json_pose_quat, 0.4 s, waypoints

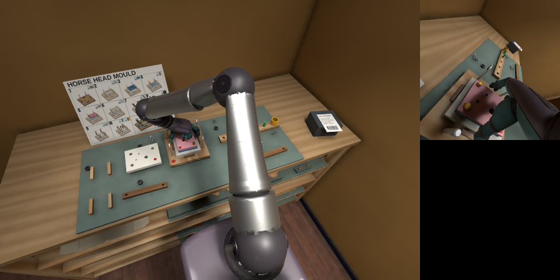R 571 62 80, -2 0 -100, -3 -100 0, 96, tips 15 -12 123, 24 106 124, 6 106 125, -10 41 65, -21 39 59. Base. Camera 15 130 751, 59 -20 -78, -32 -95 0
{"arm": {"position": [0.571, 0.062, 0.080], "rotation": [0.001, 1.000, -0.013, -0.008], "gripper": 0.096, "thumb": [0.015, -0.012, 0.123], "index": [0.024, 0.106, 0.124], "middle": [0.006, 0.106, 0.125], "ring": [-0.010, 0.041, 0.065], "little": [-0.021, 0.039, 0.059]}, "base": [0.000, 0.000, 0.000]}

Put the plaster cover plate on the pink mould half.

{"arm": {"position": [0.569, 0.080, 0.155], "rotation": [0.001, 0.998, 0.058, -0.008], "thumb": [0.015, -0.013, 0.123], "middle": [0.006, 0.106, 0.126], "ring": [-0.010, 0.040, 0.066]}}
